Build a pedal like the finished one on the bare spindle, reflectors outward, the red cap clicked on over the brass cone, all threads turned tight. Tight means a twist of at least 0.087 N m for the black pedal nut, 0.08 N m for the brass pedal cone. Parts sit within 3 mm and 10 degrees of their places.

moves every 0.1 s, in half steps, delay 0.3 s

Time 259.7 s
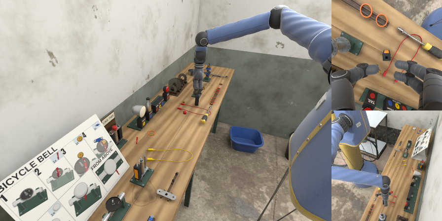C533 R554659559500600500504500400035t500471658i515528660m485528660e656534546

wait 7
R502496498
hold
hold
hold
R512512499500492500500
R524530501500484500500
R522542501500486500500
R512544501502492500500
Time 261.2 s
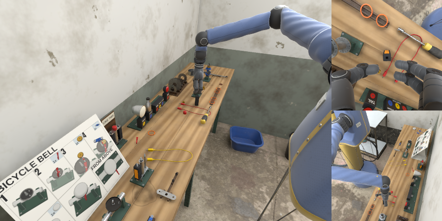C533 R554659559500600500505500400035t500471658i515528660m485528660e656534546

R506538500e500536504
R502526498e498530502
R502514498
hold
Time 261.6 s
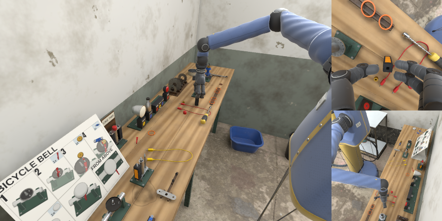C533 R558669560500600500514500401035t500471658i515528660m485528660e657538546

R502494496
hold
Rt500505500i500496500m500496500
Ri500490500m500489500
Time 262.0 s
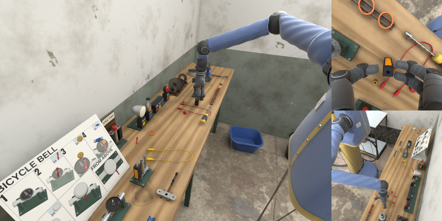C533 R558672560500600500514500401035t500471658i515528660m485528660e657541546

Rt500505500i500495500
Rt500503500i500495499m500495500
Rt500498500i500499500m500501500
Rt500503498i500495498m500497498
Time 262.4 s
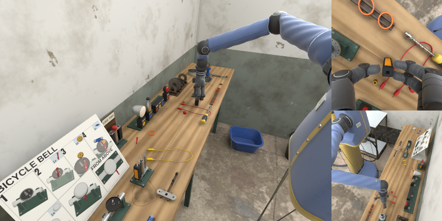C533 R558672560500600500514500401025t500475658i515522660m485522660e658541546

Rt500509494i500490495m500491495
Rt500516491i500486493m500485493
Rt500513494i500489495m500488495
Rt500509497i500491496m500491497
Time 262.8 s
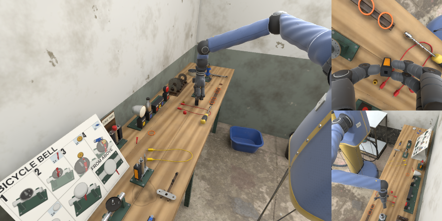C533 R558672560500600500514500401023t500475658i515520660m485520660e658541546

hold
Rt500508497i500492497
Rt500507497i500494498m500492497
R500492498t500506498i500495498m500493497
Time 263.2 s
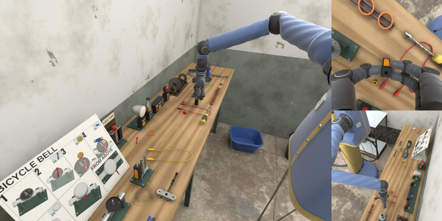C533 R558672560500600500514500401016t500478657i515516659m485517659e658541546

R500468498
R502438496t500505498i500496498m500494497
R502408496
R500386494t500505498e518468497
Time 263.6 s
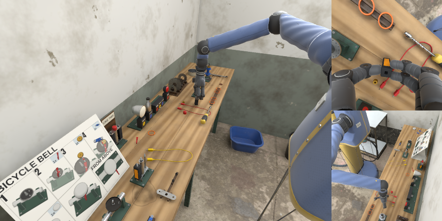C533 R558671560500600500514500401016t500478657i515516659m485518660e658541546

R491376477498498500500i500495498e506460496
R479384455498494498500t500506497m500493497e488456495
R461416424500486498500t500507497e468466496
R447452395500478498500t500509497i500493497m500491497e446468495
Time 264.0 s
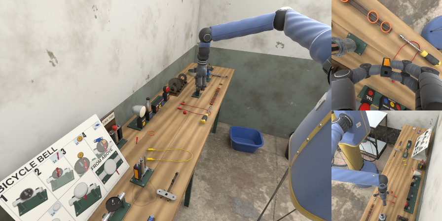C533 R558650559499600500514501401017t500478658i515516659m485518660e663536546

R441478383500476498500t500508497e427454491
R440492379500476498500e421458489
R440496377500478500500e419474489
R440498377498478500500t500507497i500494498m500492496e415482487
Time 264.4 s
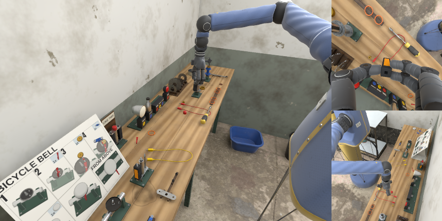C533 R549635541499600500526501403016t500478658i515516659m485518660e657527545

R442498377498478500500t500506498i500495498m500493497e411484484
R440498377498476500500e411488482
R440496377498476500500t500505498e406488476
R440498377498478500500i500496498m500494497e404488472
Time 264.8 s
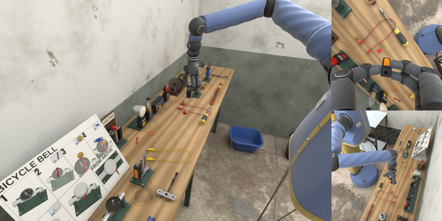C533 R536635515500600501542501409016t500478658i515516660m485517660e639519542

R440496377498478502500t500505498e404488466
R442496379498478500500
R442496379498478500500
R443496381500478502500t500504499i500497499m500495498e401496450
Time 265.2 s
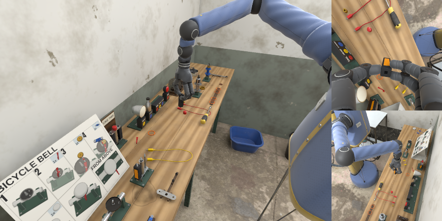C533 R524635492500600501555500417017t500477658i515516660m485517660e616515536

R442498379500478502500e400494444
R442498377498478500500t500503499i500498499m500496498e402498440
R442496379498478500500e406498434
R441496381498478502500e409498429
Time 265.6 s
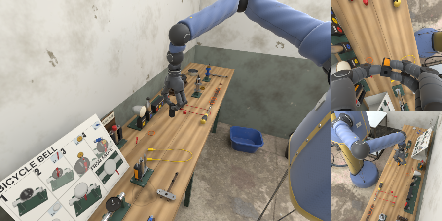C533 R508635462500600501571501429017t500477659i515516660m485517660e593512525

R442496379500478502500e409502424
R445496383500478500500e415504421
R447498389498478500500e425504423
R452498401498480502500e435504428
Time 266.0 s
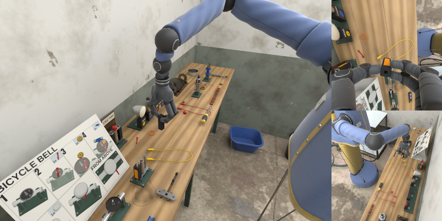C533 R497635439500600500580500441018t500477659i515516660m485518661e570510509

R461502418500484502500
R470508436500488502500
R483518459
R493522484
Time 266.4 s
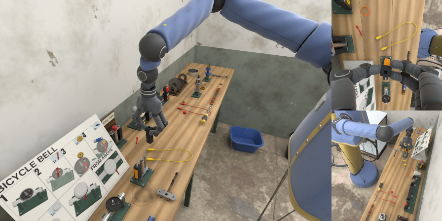C533 R483635413501600500590500456018t500477659i515516660m485518661e552510491

R500514496
R502502498
hold
hold
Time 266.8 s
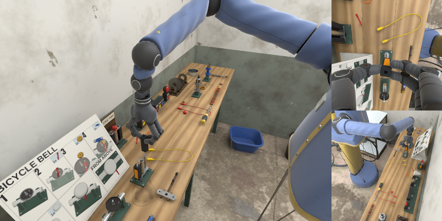C533 R480639406500600500591500459018t500477659i515516660m485518661e545513483

R500498496
hold
hold
R500500498
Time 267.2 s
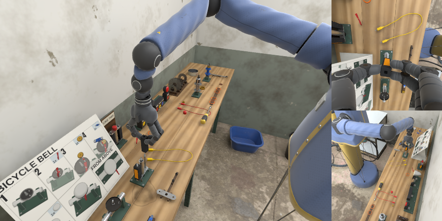C533 R480639406500600500591500459018t500477659i515516660m485518661e545514483

hold
hold
hold
hold
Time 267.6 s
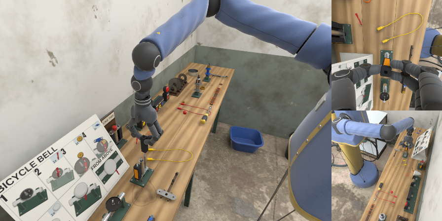C533 R480640406500600500591500459018t500477659i515516660m485518661e545514483

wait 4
R502496498
hold
hold
hold
R502504494502494500500
R501510492502488502500
R502510494502488504500
R502508496502492502500
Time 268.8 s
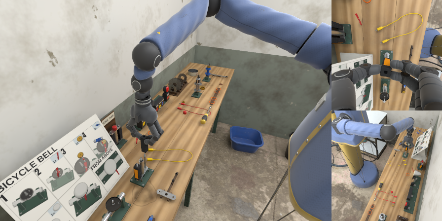C533 R480640406500600500592500460018t500477659i515516660m485518661e545514484

hold
hold
hold
R502500498
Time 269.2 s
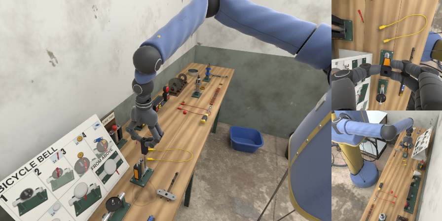C533 R480642405499600502594502467018t500477659i515516660m485518661e544514482

R502504498
R502506496
R502508496
R502508498
R500508498
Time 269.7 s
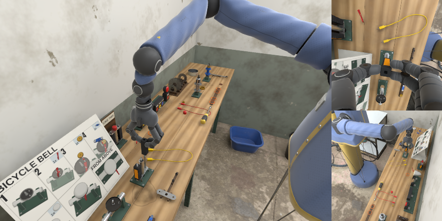C533 R480643405498600502594502467018t500477659i515516660m485518661e544515482

R500508496
R502508496
R502506498
R502506498e498502498
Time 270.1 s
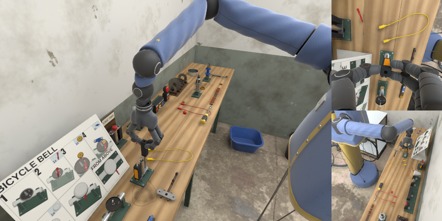C533 R480646405499600502594502467018t500477659i515516660m485518660e543516482

R502508498
R500508496
R500508496
R502508498
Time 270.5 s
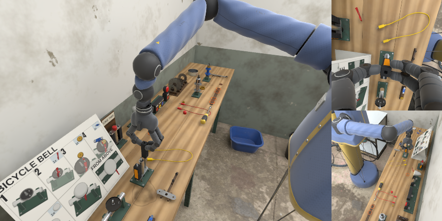C533 R480648405499600502594502467018t500477659i515516660m485518660e543517482

R502504498
hold
hold
R502524496
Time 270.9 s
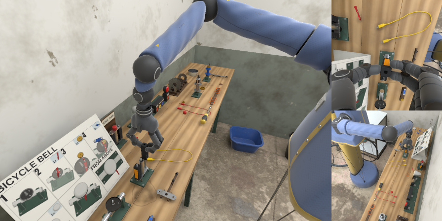C533 R480650405499600502594502467018t500477659i515516660m485518660e542518482

R500548496
R500558498t500505498i500498500
R500556498
R502546498t500504498
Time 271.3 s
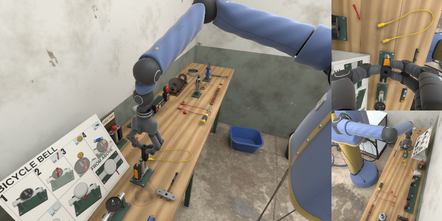C533 R480654405499600502594502467018t500477659i515516660m485518660e542520482

R502530498i500498499
R502512498
R502502498
Rt500504498m500495497
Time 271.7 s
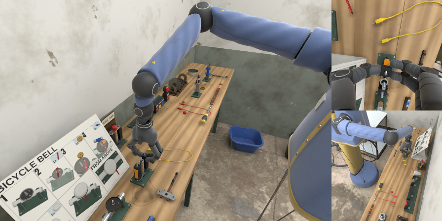C533 R480665405499600502594502467018t500477659i515517661m485518660e539529481

hold
Rm500496498
Rt500501500i500499500m500499500
Rt500499500i500501500m500501500
Rt500498500i500502500m500502500
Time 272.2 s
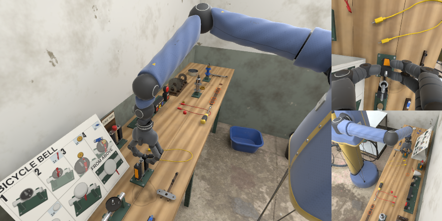C533 R480667405498600502594502467017t500477658i515516660m485518660e539530481

Rt500497500i500504500m500503500
Rt500496500i500504500m500504500
hold
Rt500499500i500505500m500503500
Rt500502500i500503500
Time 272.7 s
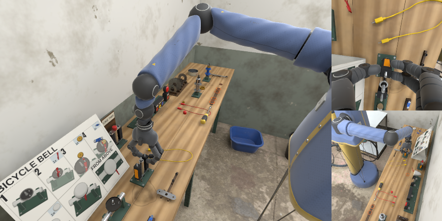C533 R480667405499600502594502467023t500474658i515519660m485520660e539530481

hold
hold
hold
hold
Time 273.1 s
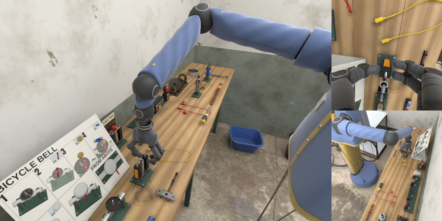C533 R480667405498600502594502467028t500473658i515523661m485523660e539531481

hold
R502470496e502480496
R502442496502498500500t500501500i500499499m500499499e508458500
R507422490502492500500t500502500e512446499
R515418481500482500500m500499500
R526444466500460498500t500501500
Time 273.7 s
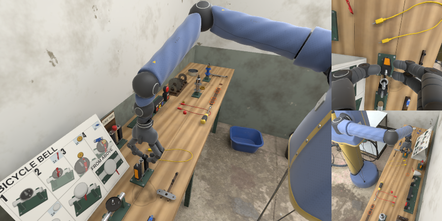C533 R480662405498600502594502467027t500474658i515523661m485524660e540528481

R539478453502438498500
R545498445502430498500
R545500443500428496500e488478469
R545498443500428496500
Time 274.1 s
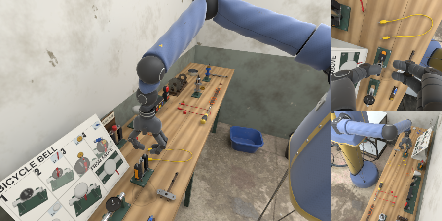C533 R484649400498600502599502490024t500476658i515523660m485523660e542517480

R547496443500428498500
R547500445500430498500
R545502449500428496500e488482461
R539510451500428496500
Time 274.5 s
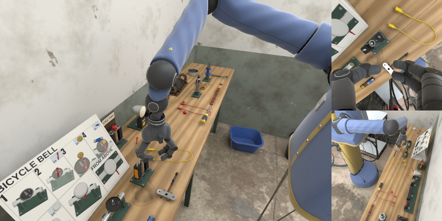C533 R494649388499600502589500545024t500476658i515523660m485523660e539511472

R532520460500434498500
R526546466500458498500
R520570475
R511576485500498500500
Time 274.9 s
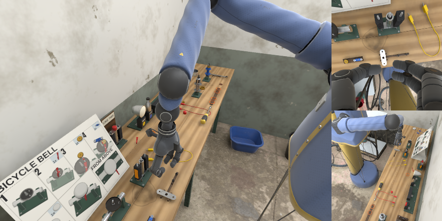C533 R503651377500600502553498585024t500476658i515523660m485523660e536507463

R504564494e482548493
R502546498e488536495
R502532498e492528499
R502516498e496516500
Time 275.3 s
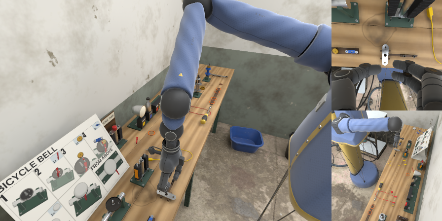C533 R507666373501600502541498591024t500476658i515523660m485523660e531516458

hold
hold
hold
hold
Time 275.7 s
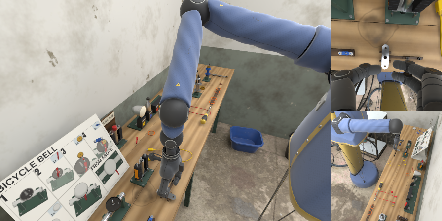C533 R507672373501600502541498591024t500476658i515523660m485523660e529521456

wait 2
R494516498
R490534499500498500500
R488540499500496500500
R488536499
R496530498
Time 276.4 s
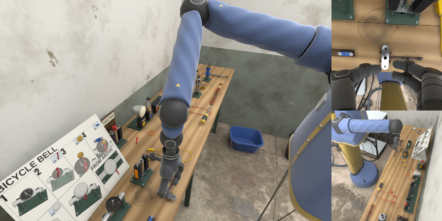C533 R506673373501600502542498591024t500476658i515523660m485523660e528522456

R500522498
R500510498
hold
hold
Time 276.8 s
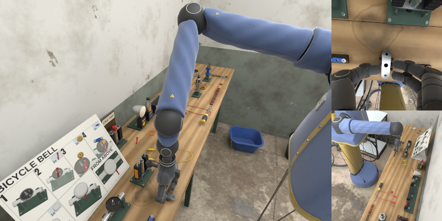C533 R504682374501600502540498592024t500476658i515523660m485523660e526529455

hold
R500502498
R500506498
R502508496
R502508496
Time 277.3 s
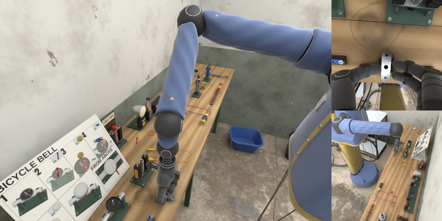C533 R504683374501600502540498592024t500476658i515523660m485523660e526530455

R502498498
Ri500500501
R500498498
hold
